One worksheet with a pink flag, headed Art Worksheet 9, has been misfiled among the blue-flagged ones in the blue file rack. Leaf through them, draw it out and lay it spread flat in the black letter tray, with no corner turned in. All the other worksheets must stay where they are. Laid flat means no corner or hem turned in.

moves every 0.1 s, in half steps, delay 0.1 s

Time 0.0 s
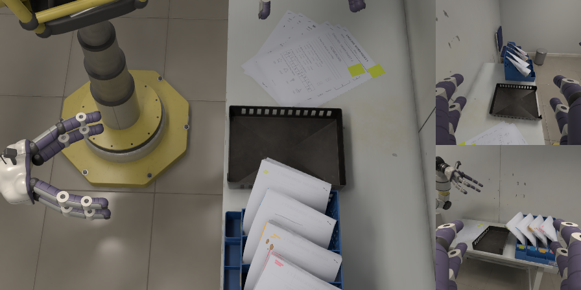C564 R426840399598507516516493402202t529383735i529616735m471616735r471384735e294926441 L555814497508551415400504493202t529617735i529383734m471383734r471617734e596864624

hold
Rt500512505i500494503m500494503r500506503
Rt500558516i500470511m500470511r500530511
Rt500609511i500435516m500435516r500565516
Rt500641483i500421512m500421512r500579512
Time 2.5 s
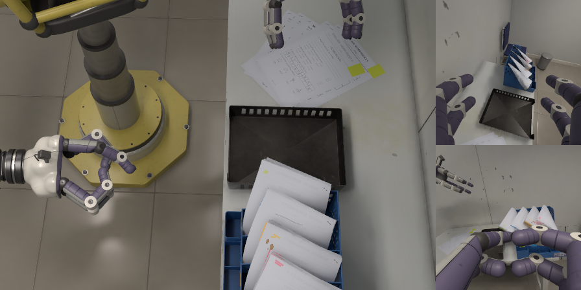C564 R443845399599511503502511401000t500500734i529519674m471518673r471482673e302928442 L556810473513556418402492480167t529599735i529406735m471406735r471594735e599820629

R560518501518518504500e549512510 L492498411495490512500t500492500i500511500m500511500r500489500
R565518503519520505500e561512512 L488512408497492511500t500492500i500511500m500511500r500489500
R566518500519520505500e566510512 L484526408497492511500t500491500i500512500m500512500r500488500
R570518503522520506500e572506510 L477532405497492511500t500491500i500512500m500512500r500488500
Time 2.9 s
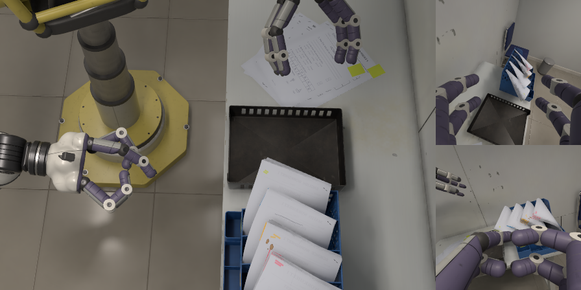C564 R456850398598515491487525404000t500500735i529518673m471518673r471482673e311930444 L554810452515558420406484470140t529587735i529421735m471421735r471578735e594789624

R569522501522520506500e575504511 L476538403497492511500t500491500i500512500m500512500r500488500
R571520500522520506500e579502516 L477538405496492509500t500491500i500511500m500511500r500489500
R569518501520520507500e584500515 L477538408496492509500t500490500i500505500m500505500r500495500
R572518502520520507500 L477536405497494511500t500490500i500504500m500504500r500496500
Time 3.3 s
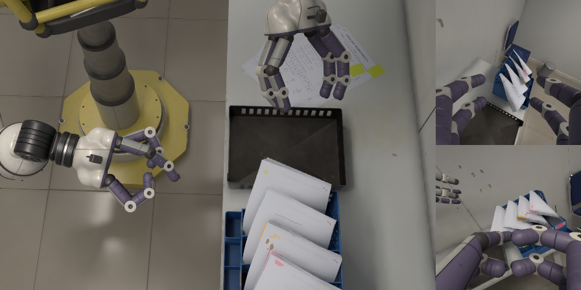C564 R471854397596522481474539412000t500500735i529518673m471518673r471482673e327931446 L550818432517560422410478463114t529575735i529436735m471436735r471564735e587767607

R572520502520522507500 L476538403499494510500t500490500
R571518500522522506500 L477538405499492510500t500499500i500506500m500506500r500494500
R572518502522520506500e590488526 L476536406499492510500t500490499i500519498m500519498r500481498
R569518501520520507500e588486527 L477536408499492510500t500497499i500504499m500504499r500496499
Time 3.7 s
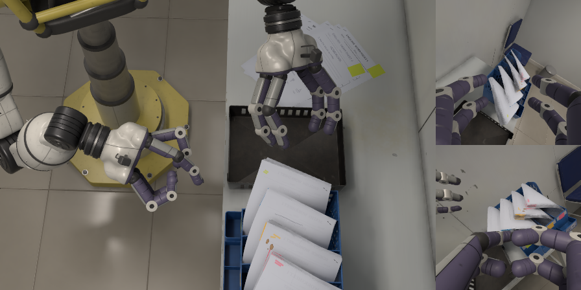C564 R485858397591530472460550423000t500500735i529518673m471518673r471482673e344929449 L545826413519562424415472456101t529567735i529440735m471440735r471560735e580754585

R573518503520520507500e580480517 L479538404499492510500t500496500i500495500m500495500r500505500
R572520502520522507500e555468488 L478538402497492511500
R570518498520520507500e533456464 L477536405497492511500
R555514500516516505500e518460463 L481528428497494506500
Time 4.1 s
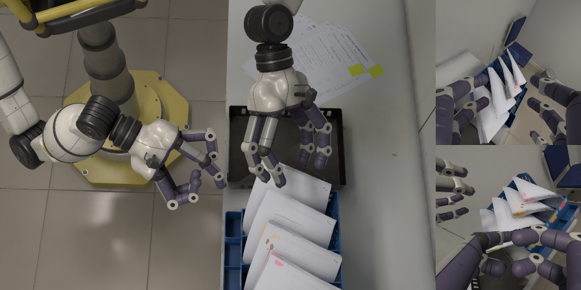C564 R500863397585539465447558438000t500500735i529518673m471518673r471482673e359925451 L541834393519564426420466450096t529562735i529440734m471440734r471560734e573750562

R528506501e508478477 L490516462
Re496496493
hold
L500500500498500501500
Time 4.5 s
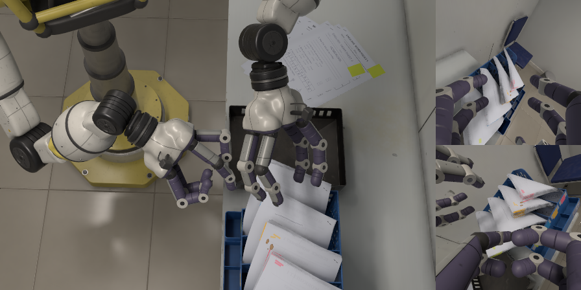C564 R505864397582542462443561444000t500500735i529518673m471518673r471482673e362919446 L539836386520564425422464449097t529562735i529439734m471439734r471561734e570750551

L500502500
hold
R522510502e493490483 L500504496e511516496
R559530499e498482476 L504516486e524538485
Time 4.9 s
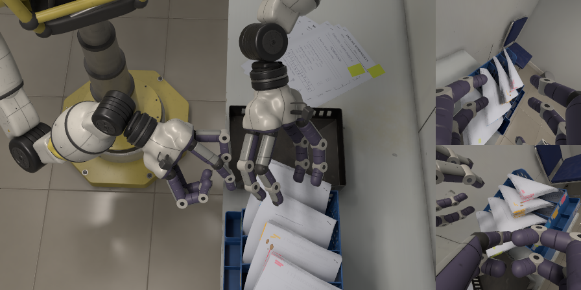C564 R505864397583542462444561444000t500500735i529518673m471518673r471482673e362919446 L539836386520563425422463449097t529561735i529439734m471439734r471561734e570750551

R588548497e513480486 L508528477e530552476
R598554500e513474482 L510532476e533556473
R577542503e510480485 L506528478e526548477
R544530501 L504526477e513532479
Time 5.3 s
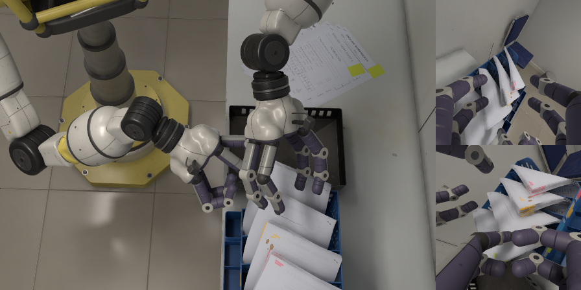C564 R523874397582543462443560444000t500500735i529518673m471518673r471482673e364914442 L540841382520564426423464448097t529561735i529439734m471439734r471561734e575759547

R523522504 L506528478
R515518503 L505528477
R513514502 L505520484
R507508501 L502510492
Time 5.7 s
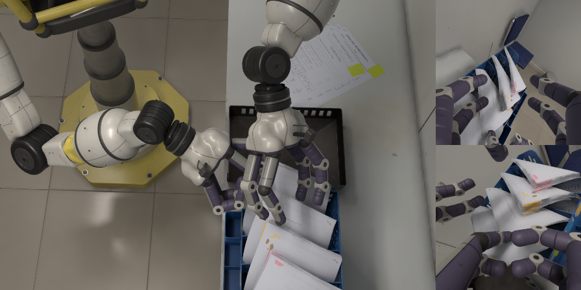C564 R528878397582543462443560444000t500500735i529518673m471518673r471482673e365914442 L541847377520564425422464448097t529561735i529439734m471439734r471561734e577764542

L500502500
hold
L500500500
hold
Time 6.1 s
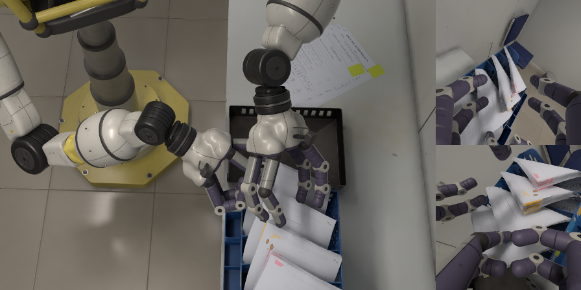C564 R528879397582542462443561444000t500500735i529518673m471518673r471482673e365914443 L542848376520563425422463449097t529561735i529439734m471439734r471561734e577764541

hold
hold
hold
hold
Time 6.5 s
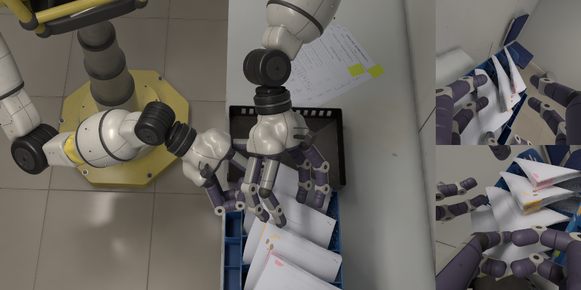C564 R528879397582542462443561444000t500500735i529518673m471518673r471482673e365914443 L542848376520563425422463449097t529561735i529439734m471439734r471561734e577764541

hold
hold
hold
hold
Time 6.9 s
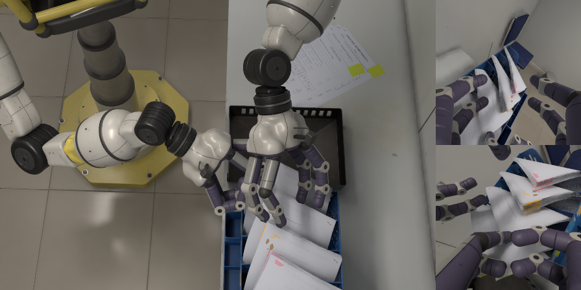C564 R528879397582542462443561444000t500500735i529518673m471518673r471482673e365914443 L542848376520563425422463449097t529561735i529439734m471439734r471561734e577764541

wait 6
R503500494 L501502497
R506500490 L503502494
R507498484 L505502493
R508498482 L504502495
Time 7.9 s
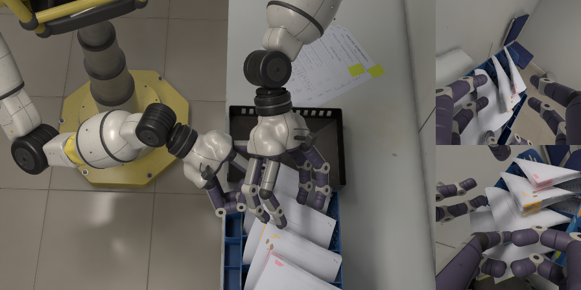C564 R529879396582542463443561444000t500500735i529518673m471518673r471482673e366913442 L542848376520563425422463449097t529561735i529439734m471439734r471561734e576764541

R509498479 L504502495
R509500479 L503504494
R509498479 L505504493
R509498479 L503502494
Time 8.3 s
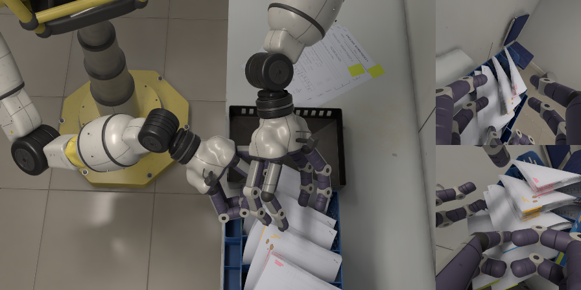C564 R531879391582543463443561444000t500500735i529518673m471518673r471482673e367911441 L543849374520564425422463449097t529561735i529439734m471439734r471561734e576765540

R510498481 L503500494
R510500481 L503504494
R509500479 L503504494
R508498482e506494499 L504504495
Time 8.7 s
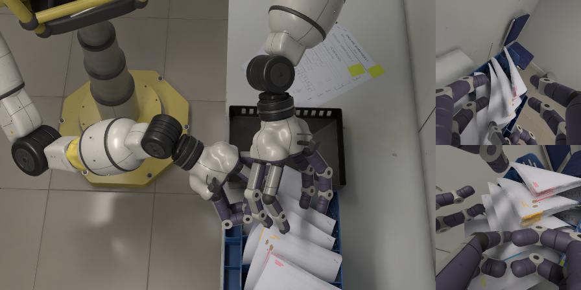C564 R533878387582543463443561444000t500500735i529518673m471518673r471482673e368909439 L544849373520564425422463448097t529561735i529439734m471439734r471561734e576765539

R505500488e505498502 L503500496
Re502502504
L500500500
hold
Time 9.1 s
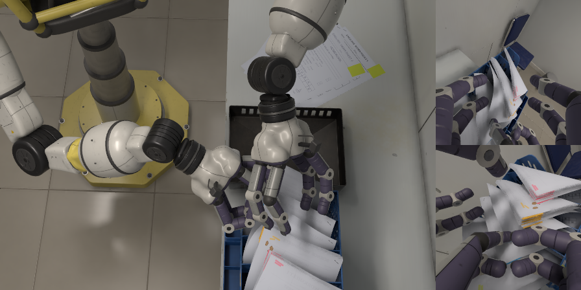C564 R534878385583543463444561444000t500500735i529518673m471518673r471482673e369908439 L544849372520563425422463449097t529561735i529439734m471439734r471561734e576765539

hold
L510502490502492508500
L519506480504486516500
L523510471504484520500
L523516467504482520500
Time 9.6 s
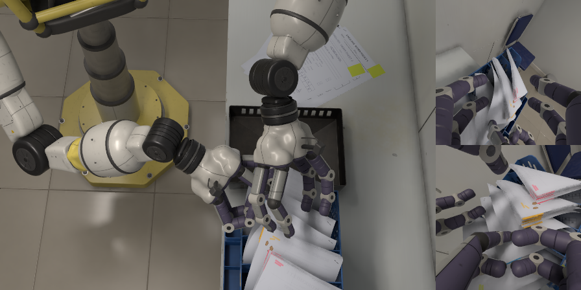C564 R534878385582542462443561444000t500500735i529518673m471518673r471482673e369908439 L546850371520566427427460444097t529561735i529439734m471439734r471561734e575766537

L517518465502482520500e494522464
L511520462500484516500
L507518467
L498514471
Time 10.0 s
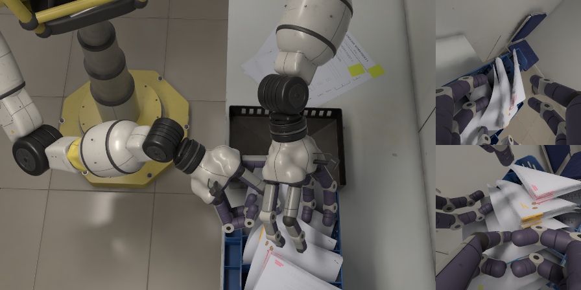C564 R534878385582542462443561444000t500500735i529518673m471518673r471482673e369908439 L550854364519570431441452435097t529561735i529439734m471439734r471561734e574770530

L490508478
R498498501 L491502484e495508487
R489490504 L488496495e500506496
R476480511 L486490503
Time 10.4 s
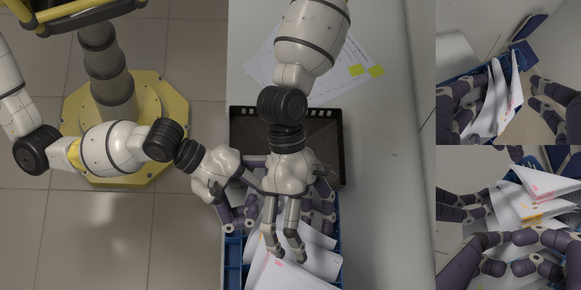C564 R534878385582542462443561444000t500500735i529518673m471518673r471482673e369908439 L549856359519570431442451434097t529561735i529439734m471439734r471561734e572771525

R465480528 L481486511
R464488547 L480490513
R473500558 L489496509
R483506560e494526522 L497500504
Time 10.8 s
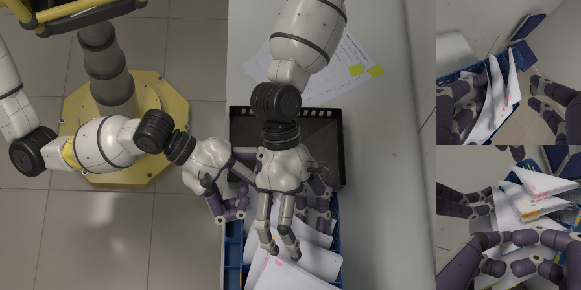C564 R528875389583542462444561444000t500500735i529518673m471518673r471482673e365911439 L546854360519570431442451435097t529561735i529439734m471439734r471561734e571770526

R500514537
R512518509
R518518490
R515516490
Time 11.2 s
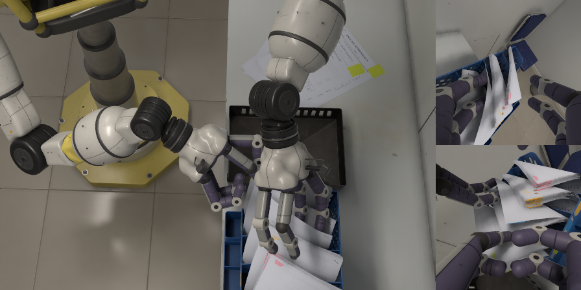C564 R526877398582542462443561444000t500500735i529518673m471518673r471482673e365914442 L545854361519570431442451435097t529561735i529439734m471439734r471561734e571770526

R510508497
hold
hold
hold
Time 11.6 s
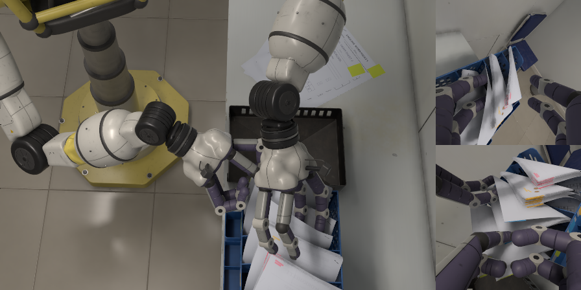C564 R528879397582542462443561444000t500500735i529518673m471518673r471482673e365914442 L545854361519570431442451435097t529561735i529439734m471439734r471561734e571770526

hold
hold
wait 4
R502500495 L492498507497498490500e501502497
R505500488 L484496513491498480500e501504497
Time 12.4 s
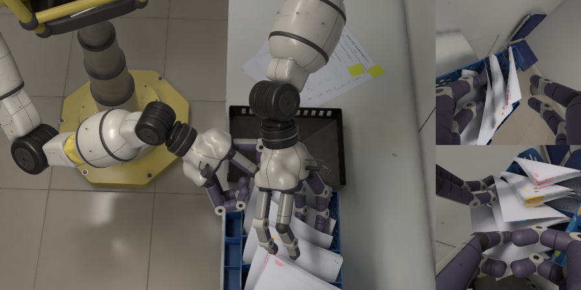C564 R528879397582542462443561444000t500500735i529518673m471518673r471482673e365914442 L545854361519570431442451435097t529561735i529439734m471439734r471561734e571770526

R509498484 L479494516488502475500e499502498
R511498483 L479492516491506475500e499498503
R513496482 L486488519498510485500
R510498481 L491486521502514492500
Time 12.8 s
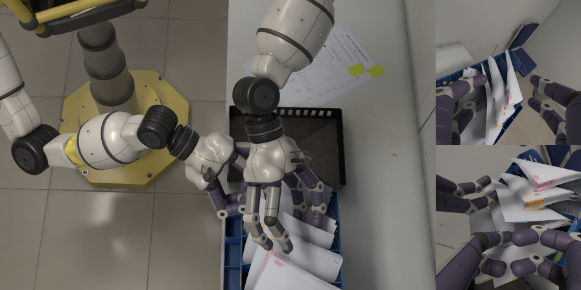C564 R530879395583542463444561444000t500500735i529518673m471518673r471482673e366912441 L542852363528562427435456438097t529561735i529439734m471439734r471561734e572770526

R509498479 L498484526505516497500
R511500478 L508486530505516497500
R512498477 L510488531506516499500
R513498482e497480481 L515494528506512499500
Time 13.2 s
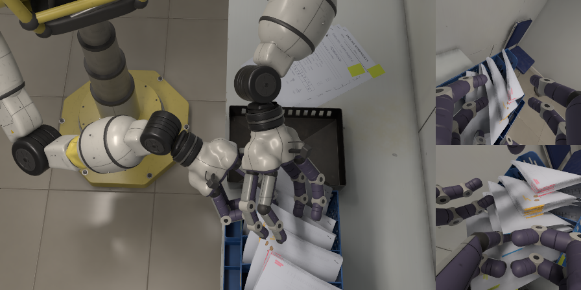C564 R532879390582543463443561444000t500500735i529518673m471518673r471482673e368910440 L541849369524562425426462445097t529561735i529439734m471439734r471561734e575768533

R512500480e492474473 L518500515
R509500479e490476474 L516506505
L509508500
L504502500500500500500
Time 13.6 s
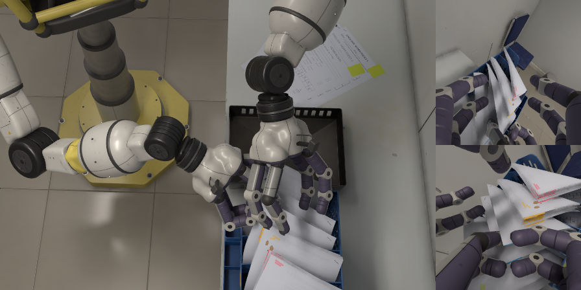C564 R535878385582542462443561444000t500500735i529518673m471518673r471482673e367905435 L544849372520563425423463448097t529561735i529439734m471439734r471561734e578768538

hold
hold
hold
hold
